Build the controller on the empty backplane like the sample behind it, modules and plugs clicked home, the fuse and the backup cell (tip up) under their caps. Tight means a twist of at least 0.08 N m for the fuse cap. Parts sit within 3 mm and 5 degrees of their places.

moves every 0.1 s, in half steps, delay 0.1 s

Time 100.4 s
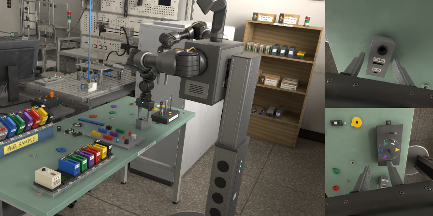C519 R512636779500600500596500472039e565544797 L489680723500600500424500565066e475580673

hold
L500500500
L499500498501500502473
hold
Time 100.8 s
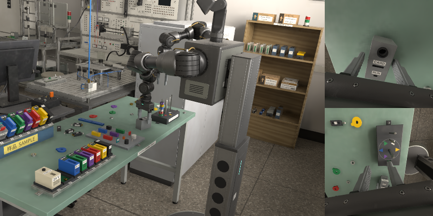C519 R512636779500600500596500472039e565544797 L489683723500600500424500565066e476582673

hold
hold
hold
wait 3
L500472500
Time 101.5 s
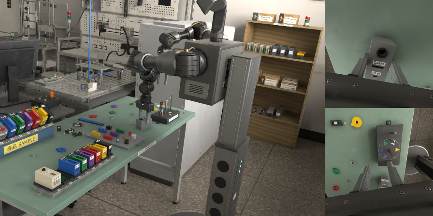C519 R512636779500600500596500472039e565544797 L489683723500600500424500565048e476582673

L500440500
L499406498500502500500
L498392490
L482398460500508500500
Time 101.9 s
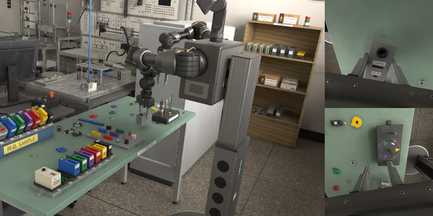C519 R512636779500600500596500472039e565544797 L489676723499600500424499566048e473575672

Re500498500 L465420426499516498500e435430437
L451452393497524499500e423444416
L443474376497528499500e421464401
L439492367500528500500e422478388
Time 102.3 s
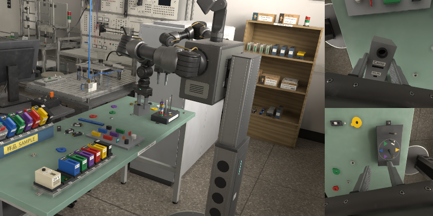C519 R512636779500600500596500472039e565544797 L484658714500600500430499571048e461561661

L439496367500528500500e431482384
L442500368499528498500e440484380
L443500370497530499500e451486379
L443498370498530501500e456486371
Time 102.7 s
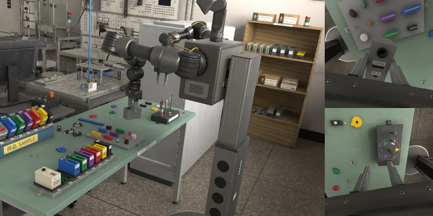C519 R512636779500600500596500472039e565544797 L471656685500600500447499585048e447557637

L443498372500528500500e466488369
L441498371500528500500e476488366
L440500369498528501500e486492360
L441500371498528501500e497494359
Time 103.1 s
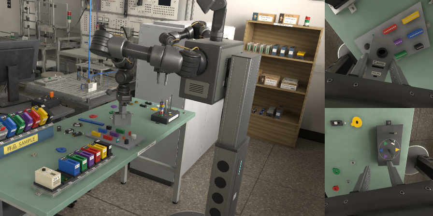C519 R512636779500600500596500472039e565543797 L459656659500600500466500594048e439554611

L442498373500528500500
L444496374500528500500e517514350
L443498370498528501500e528520354
L441500371498528501500e537510366
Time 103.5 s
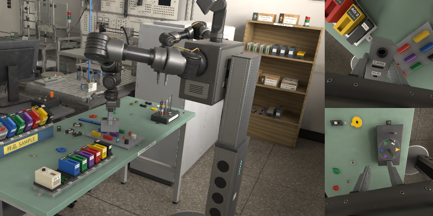C519 R512636779500600500596500472039e565544797 L447656633500600500485500599048e440555581

L441500371500530500500e547518370
L442496373500530500500
L443498372498530501500
L442498373498528501500
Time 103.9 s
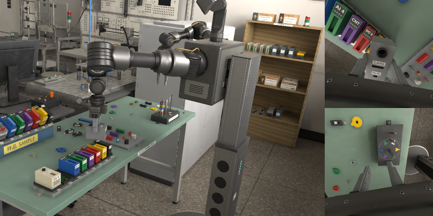C519 R512636779500600500596500472039e565544797 L435656607500600500505500600048e449559554

L441498371498528501500
L442498373500530500500
L442498375500530500500
L443500376499528503500e528502468
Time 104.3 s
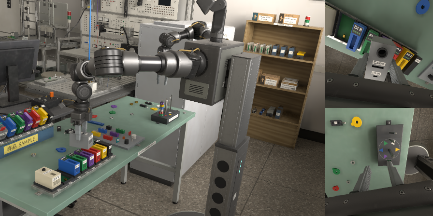C519 R512636778500600500596500472039e565544797 L424656584500600500522500598048e459561539

L445504380499528503500e518508481
L452516401499524503500
L464532424498518501500
L478548460498510501500e489526514
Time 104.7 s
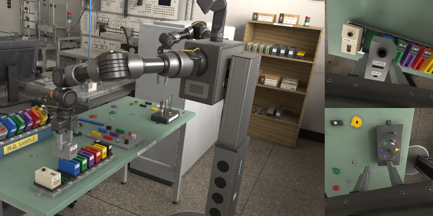C519 R512636778500600500596500472039e565544797 L412657557500600501542499591048e463563534

L493562488e487530515
L499568503e484526518
L500560504e486524517
L501536502e493516510
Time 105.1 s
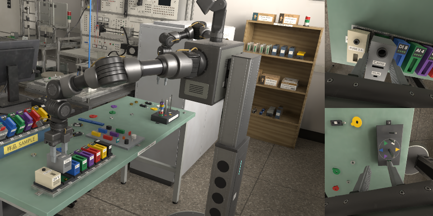C519 R512636778500600500596500472039e565544797 L410669552500600500546500589048e460568537

L501514502e497506503
hold
hold
hold
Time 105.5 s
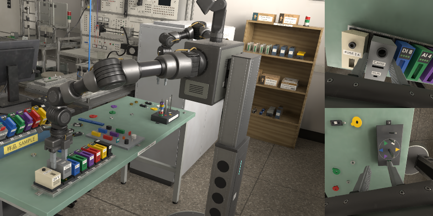C519 R512636778500600500596500472039e565544797 L410674552500600500546500589048e459570538

hold
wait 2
L501496502
hold
hold
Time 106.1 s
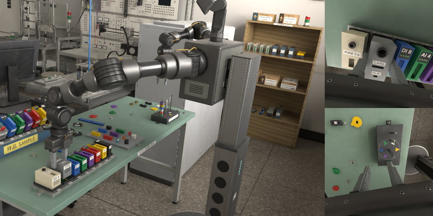C519 R512636778500600500596500472039e565544797 L410674552500600500546500589048e459570538

hold
L502510499
L503520501499500498500
L503524501
L501522502
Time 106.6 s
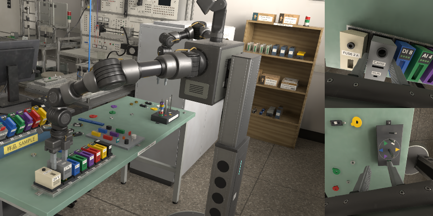C519 R512636778500600500596500472039e565544797 L410676552500600500546500589048e459571539

L500520500
L500522500
L500530500
L500532500
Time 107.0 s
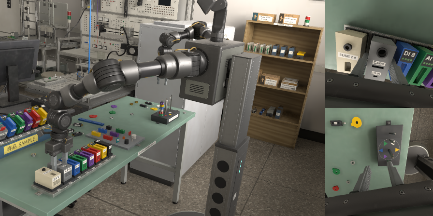C519 R512636779500600500596500472039e565544797 L410679552500600499546501589048e458573541

L500532500
hold
hold
hold
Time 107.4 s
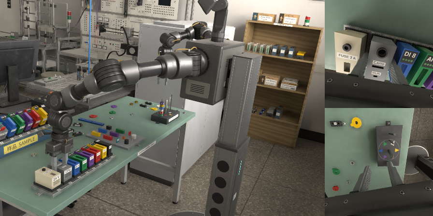C519 R513636779500600500596500472039e565544797 L410679552499600499546501589048e457573541

L500524500
L500520500
L500514500
L500506500
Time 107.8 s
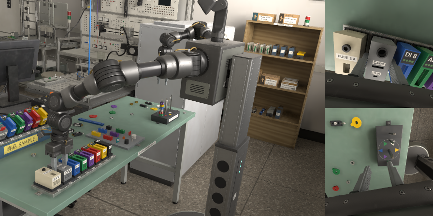C519 R513636779500600500596500472039e565544797 L410680552500600500546501589048e457573541

L500500500
L500496500
hold
hold
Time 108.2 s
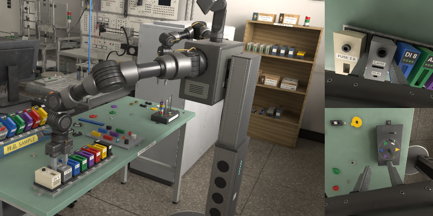C519 R512636778500600500596500472039e565544797 L410680552500600500546500589048e458573540

L500498500501500497510
L501500502499500498507
hold
L500496500500500500500
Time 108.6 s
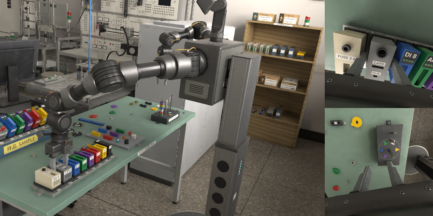C519 R512636778500600500596500472039e565544797 L410680552500600499546500589058e458573541

L500478500
L502456504
L506444534
L510448568500500500486
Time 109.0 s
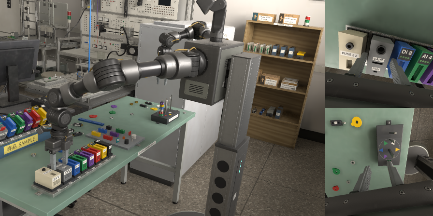C519 R512636778500600500596500472039e565544797 L410674553500600500546500589055e459571539

L513464604
L514482625e468488541
L517494637e455492557
L517498637
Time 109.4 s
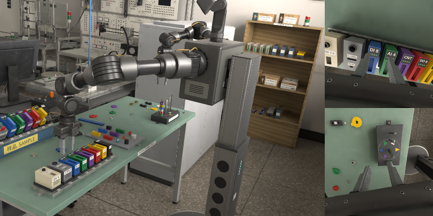C519 R512636778500600500596500472039e565544797 L413668574500600500546500589041e457568542

L519500636
L519500638
L519500636
L517500637
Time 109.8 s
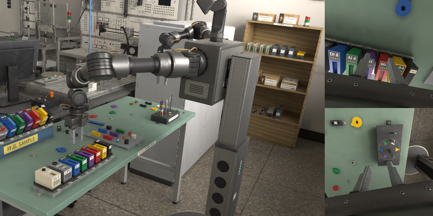C519 R512636778500600500596500472039e565544797 L416668602500600499546500589041e448568557

L517500637e462502607
L519500636
L517498637
L519500636
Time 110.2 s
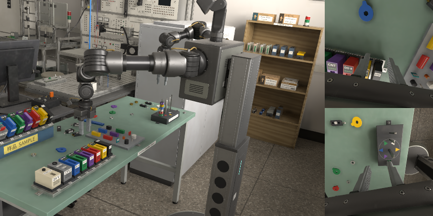C519 R512636779500600500596500472039e565544797 L419668626500600500546500589041e440569577

L516502635
L517506632
L516516626
L514528612
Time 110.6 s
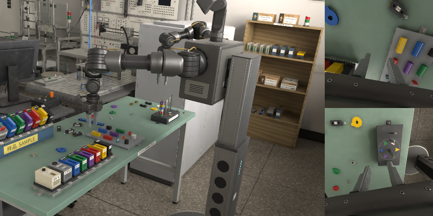C519 R512636779500600500596500472039e565544797 L423669656500600500546500589041e438571601

L510542583
L507550551
L503536521
hold
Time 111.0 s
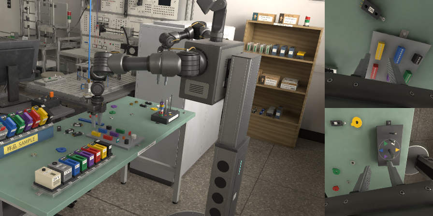C519 R512636779500600500596500472039e565544797 L426677672500600499546500589041e441578620

L499500498
hold
hold
L498524501
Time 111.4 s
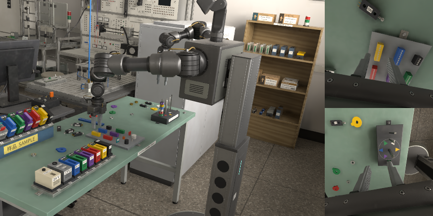C519 R512636778500600500596500472039e565544797 L426678672500600500546500589041e442579621

L497548499500502500490
L499560498
L497550499
L500528500
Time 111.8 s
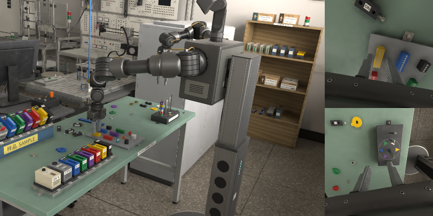C519 R512636779500600500596500472039e565544797 L425686672500600500547500589031e443584623

L502510499
hold
L500500500501500502478
hold
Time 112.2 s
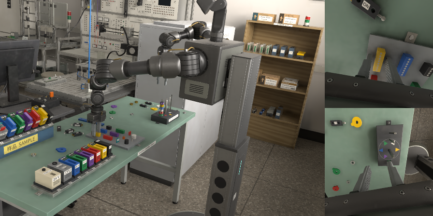C519 R512636779500600500596500472039e565544797 L425689672500600500546500589031e444587624

hold
hold
hold
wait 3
L500476500e494476496
